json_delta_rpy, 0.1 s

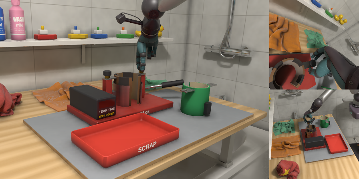R 625 219 159, -1 1 -100, 85 -53 -1, 37, tips 15 21 124, 24 73 126, 7 72 125, -10 40 66, -22 39 60. Camera -112 792 324, 78 -57 -26, -58 -81 4

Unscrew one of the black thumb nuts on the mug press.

{"arm": {"position": {"x": 0.1, "y": -0.5, "z": -0.2}, "rotation": {"roll": 0.1, "pitch": -0.1, "yaw": -11.1}}}
